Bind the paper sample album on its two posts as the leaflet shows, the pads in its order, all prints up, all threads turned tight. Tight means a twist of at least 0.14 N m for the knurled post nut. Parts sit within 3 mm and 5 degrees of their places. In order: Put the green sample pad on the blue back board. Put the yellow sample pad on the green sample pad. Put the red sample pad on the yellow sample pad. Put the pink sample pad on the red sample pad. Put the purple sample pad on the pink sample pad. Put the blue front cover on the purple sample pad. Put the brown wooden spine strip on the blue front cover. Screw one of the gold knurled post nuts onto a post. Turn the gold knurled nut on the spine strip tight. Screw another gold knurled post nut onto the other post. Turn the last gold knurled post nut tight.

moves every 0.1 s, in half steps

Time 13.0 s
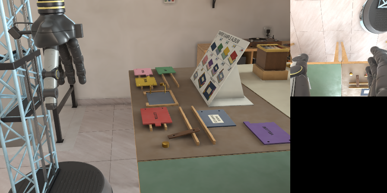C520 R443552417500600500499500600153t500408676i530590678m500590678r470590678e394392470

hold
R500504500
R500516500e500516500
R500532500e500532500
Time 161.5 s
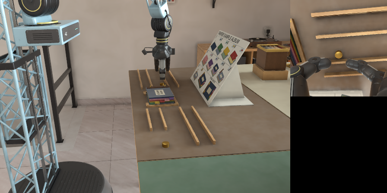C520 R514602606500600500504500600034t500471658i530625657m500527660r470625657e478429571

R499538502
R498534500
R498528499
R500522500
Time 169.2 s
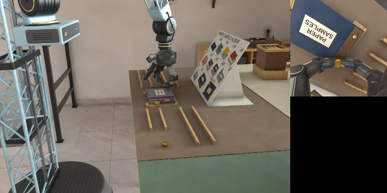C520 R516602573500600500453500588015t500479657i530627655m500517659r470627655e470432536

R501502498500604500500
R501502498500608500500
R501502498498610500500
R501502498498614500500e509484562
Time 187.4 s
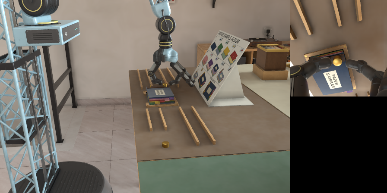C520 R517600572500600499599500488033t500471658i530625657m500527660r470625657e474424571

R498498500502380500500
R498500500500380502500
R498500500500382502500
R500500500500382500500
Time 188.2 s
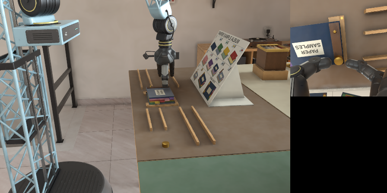C520 R516600572500600500499500600033t500471658i530625657m500527660r470625657e471428546

R498502500500394502500
R500502498502398501500
R500502498502400500500
R498502500502402500500
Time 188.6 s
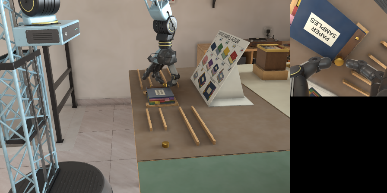C520 R516600572500600500431500573033t500471658i530625657m500527660r470625657e469433534

R498502500500402500500
R500504500500404500500e493530452
R500504498500406500500
R500504498502408500500
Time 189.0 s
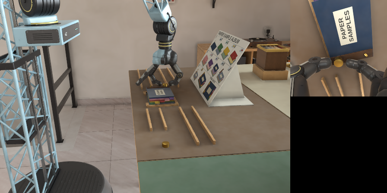C520 R516601572500600500401500512033t500471658i530625657m500527660r470625657e467438524

R500504500502416500500
R500504500500450500500
R500502500500482500500
hold
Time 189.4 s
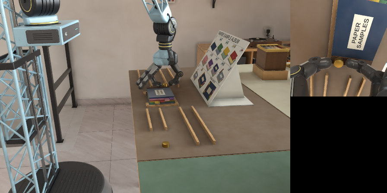C520 R516602572500600500402500481033t500471658i530625657m500527660r470625657e467442520

hold
R498498500t500502500m500498500
R497496503t500505500m500495500
Rm500495500
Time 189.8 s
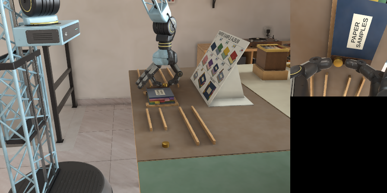C520 R515601572500600500402500482027t500474658i530625657m500524660r470625657e466441520

Rt500504500m500495500
Rt500503500m500495500
Rt500503500m500495500
Rt500498500m500495500
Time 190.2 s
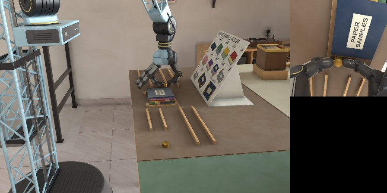C520 R515601572500600500402500482019t500476658i530625657m500519661r470625657e466441520

Rt500499499m500499499
Rt500506496i500496503m500490494r500496503
Rt500513493i500493506m500481488r500493506
Rt500515492i500502498m500477486r500502498
hold
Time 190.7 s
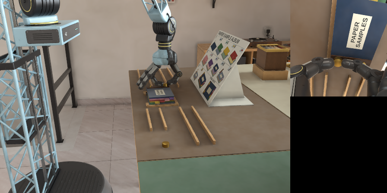C520 R515601572500600500402500482015t500478656i530621660m500516659r470621660e466441520

hold
hold
hold
Ri500501499r500501499
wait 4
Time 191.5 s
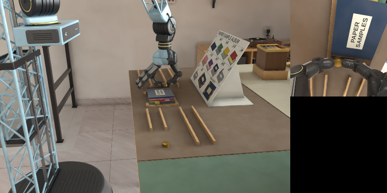C520 R515601572500600500402500482015t500478656i530626655m500517659r470626655e466441520

R500498500500536500500e503492512
R500498502500574500500
R500500502498592500500e509476537
R500500502498592500500
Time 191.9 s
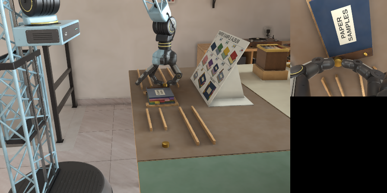C520 R515601572500600500405500531015t500478656i530626655m500517659r470626655e468438525

R502500501500592500500
R502500501500594500500
R502500501500596500500e509478545
R502500501498596500500
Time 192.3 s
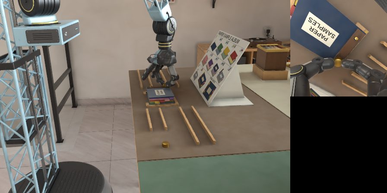C520 R516601572500600500446500584015t500479656i530626655m500517659r470626655e470433534

R502500501498598500500
R502500501500602500500
R504500501500606500500
R504500499500608500500
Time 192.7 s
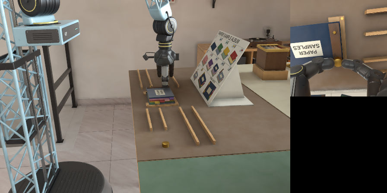C520 R516601573500600500517500599015t500479656i530626655m500517659r470626655e472429545

R504500499498612500500
R504500499498616500500e508486558
R504500499498620500500
R502500500500620500500
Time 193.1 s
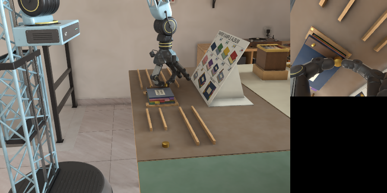C520 R516602572500600500585500553015t500478656i530626655m500516659r470626655e473426557

R502500500500620500500
R502500500500620500500
R501500498498620500500
R500500500498618500500
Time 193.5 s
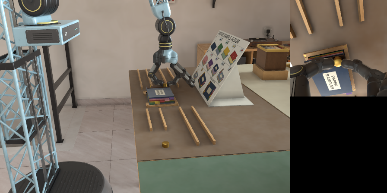C520 R516602572500600500596500470015t500478656i530626655m500516659r470626655e474425568

R500500500498618500500
R500500500500620500500
R500500500500620500500
R498500500498620500500
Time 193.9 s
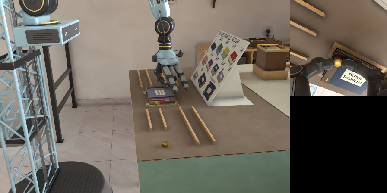C520 R516602572500600501540500408015t500478656i530626655m500516659r470626655e475424578

R498500500498620500500
R498500500498620500500e502504551
R498500500500618500500
R499500502500618500500
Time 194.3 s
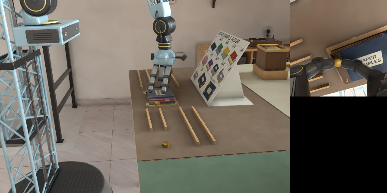C520 R516602572500600500457500410015t500478656i530626655m500516659r470626655e476425588

R499500502500620500500
R499500502498620500500
R500500502498616500500
R500500502500612500500
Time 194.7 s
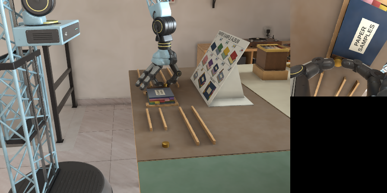C520 R515602572500600500404500473015t500479656i530626655m500517659r470626655e476428602

R500500502500608500500
R500500502500604500500
R500500502498588500500
R500500502500550500500
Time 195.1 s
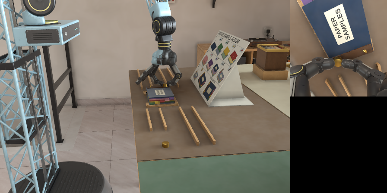C520 R515602573500600500408500540015t500479656i530626655m500516659r470626655e476432614

hold
hold
Rt500511494m500481489
Rt500505498m500491496
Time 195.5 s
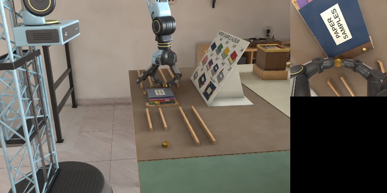C520 R515602573501600500409500542015t500479656i530626655m500517659r470626655e476432615

Rt500499500m500499500
Rm500501500
Rt500499500
Rm500500499
Rt500498499m500501499
Rt500493500m500507500
Rt500491501i500499501m500509500r500499501
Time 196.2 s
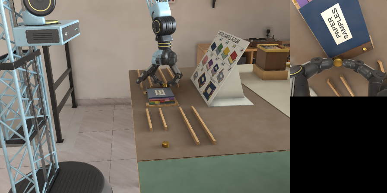C520 R515602573500600500409500541022t500475656i530626655m500520659r470626655e476432615

Rt500494501m500507500
Rt500499501m500503500
Ri500499501r500499501
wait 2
R500500500500498500500
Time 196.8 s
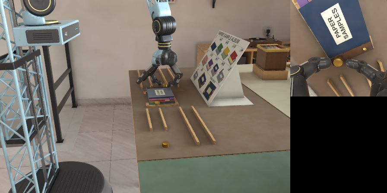C520 R515602573500600500409500541033t500471657i530625657m500527660r470625657e476432615

R500498498500468500500
R501496498500428500500
R501496498500400500500
R501496498500392502500
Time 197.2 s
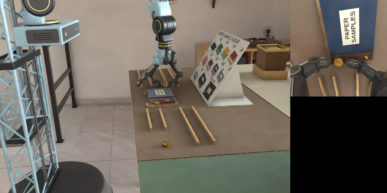C520 R516601572500600500400500499033t500471657i530625657m500527660r470625657e476430608

R500496500500390502500
R502496500500386500500
R501498498500382500500
R501498498500382500500
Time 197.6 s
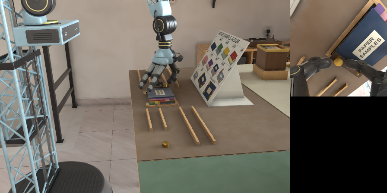C520 R516601572500600499432500426033t500471657i530625657m500527660r470625657e476426597

R500498500502382500500
R500500500502380501500
R500500498500380502500e497494437
R502500500500382500500
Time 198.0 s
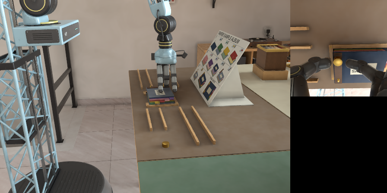C520 R516601572500600499512500401033t500471657i530625657m500527660r470625657e475424585

R500498502502382500500
R500498500502382501500
R502500500500382502500
R500502500500382500500
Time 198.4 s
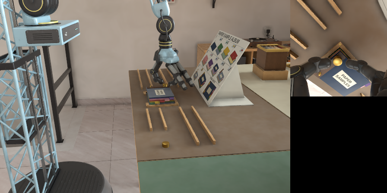C520 R516600572500600499583500445033t500471657i530625657m500527660r470625657e474424574

R500500502502382500500
R498500500502382501500
R500500500500382502500
R500500500500382500500
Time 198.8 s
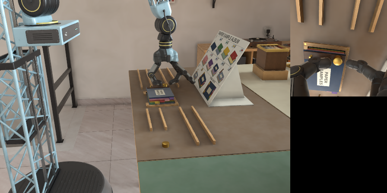C520 R516601572500600500596500527033t500471657i530625657m500527660r470625657e473424564

R498500500502382500500
R498500499502382500500
R500500498500382500500
R498500500500384500500
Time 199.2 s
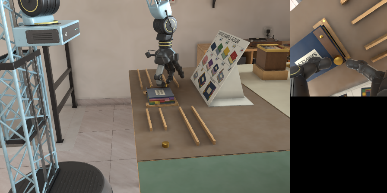C520 R516600572500600500542500591033t500471657i530625657m500527660r470625657e472426552

R498500500500388500500
R498500499502392501500
R500502500500396502500e492526430
R500502500500398500500
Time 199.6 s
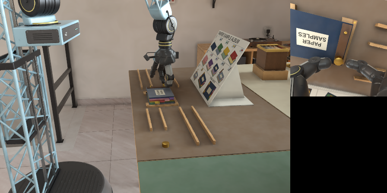C520 R516600572500600500465500594033t500471657i530625657m500527660r470625657e470431538

R500502500502400500500
R498502499502402500500
R500502498500404500500
R500504498500404500500
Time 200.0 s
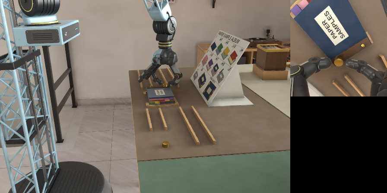C520 R516601572500600500412500548033t500471657i530625657m500527660r470625657e468436528

R500504500500406500500
R498506499502408500500e492530457
R500504500502426500500
R500502500500460500500
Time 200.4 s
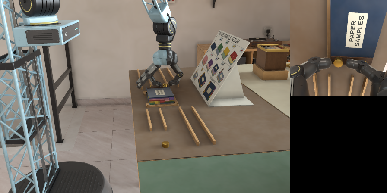C520 R516602572500600500401500487033t500471657i530625657m500527660r470625657e467442520

hold
hold
hold
R498498500t500503500m500497500
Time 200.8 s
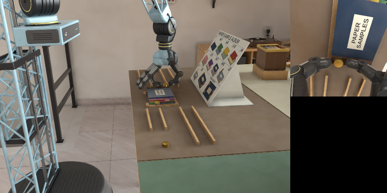C520 R516602572500600500402500481033t500471657i530625657m500527660r470625657e467442520

R497498503t500505500m500496500
Rm500496500
Rm500496500
Rt500503500m500496500
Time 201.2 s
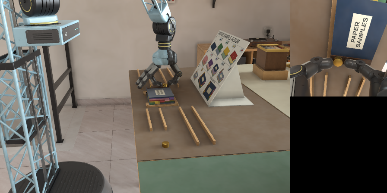C520 R515602572500600500402500482024t500475658i530625657m500523660r470625657e467441520

Rm500496500
Rt500503500m500496500
Rt500498500m500496500
Rt500499500m500500501
Rt500506497i500496503m500491495r500496503
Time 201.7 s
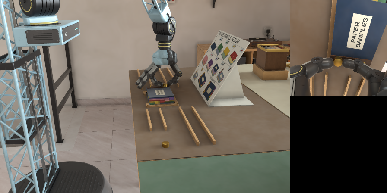C520 R515601572500600500402500482020t500475658i530625657m500519660r470625657e467441520

Rt500510495i500502499m500486492r500501499
hold
hold
Rm500488494
Rt500507497r500501499
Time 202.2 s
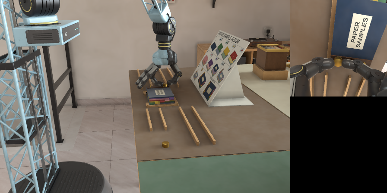C520 R515602572500600500402500482016t500478657i530626656m500517659r470626656e467441520

hold
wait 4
R500500502500536500500
R500500502500574500500e506484523
R500500502500592500500
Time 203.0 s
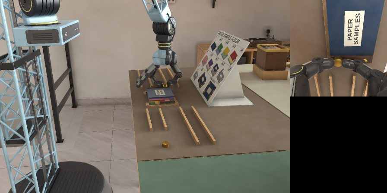C520 R515602572500600500400500507016t500478657i530626656m500517659r470626655e467440523

R500500502500592500500
R502500501500592500500
R502500501500592500500
R502500501500594500500e510480543
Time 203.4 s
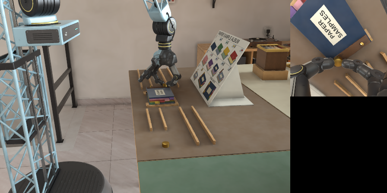C520 R516602572500600500426500567016t500478657i530626655m500517659r470626655e469435531

R502500500500596500500
R502500500498600500500
R502500501499604502500
R502500501500606500500
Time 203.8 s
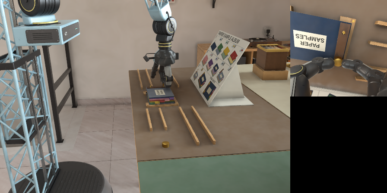C520 R516602573500600500488500599016t500478657i530626655m500517659r470626655e471430542

R502500500500608500500
R502500500500612500500
R502502500500616500500
R502502500500618500500
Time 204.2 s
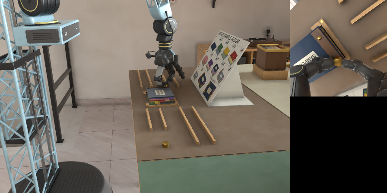C520 R516602572501600500563499577016t500478657i530626655m500517659r470626655e473427555

R502500500500618500500
R502500500500620500500
R500500500500620500500
R500502500499620502500e505498546
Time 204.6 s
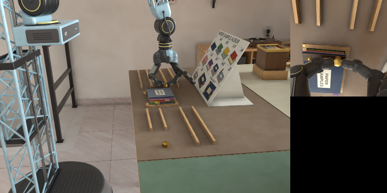C520 R516602572501600500600499502015t500478657i530626655m500516659r470626655e474425566

R500502500499618502500
R498502500500618500500
R498500500500620500500
R498502500500620500500
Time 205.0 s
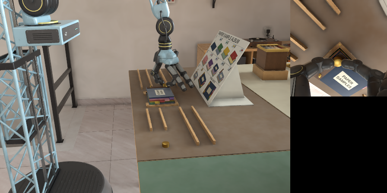C520 R516602572500600500567500426015t500478657i530626655m500516659r470626655e475424575

R498502500498620500500
R496502501498618500500
R497502503498618500500
R497502503500620500500
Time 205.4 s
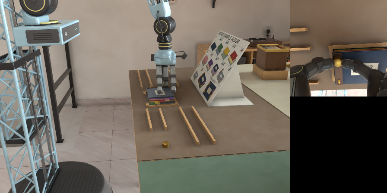C520 R516602572500600500488500401015t500478657i530626655m500517659r470626655e476425586

R497502503500620500500
R495504503500620500500
R495504505498618500500
R497504505499618502500e502518567
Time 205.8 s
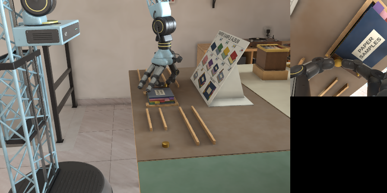C520 R516601572501600500417501445015t500479656i530626655m500517659r470626655e476427598

R499504504500616502500
R499504504500612500500
R499506504498606500500
R501506504498584500500
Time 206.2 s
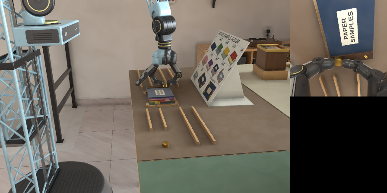C520 R515601572500600500403500522015t500479656i530626655m500517659r470626655e476430611

R501506504500546500500
hold
hold
Rt500505498m500490495
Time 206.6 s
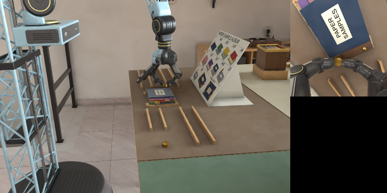C520 R516601573501600500409501542015t500479656i530626655m500518659r470626655e476432614

Rt500502499m500496498
Rt500499500m500500501
Rm500500501
Rt500498500m500501500
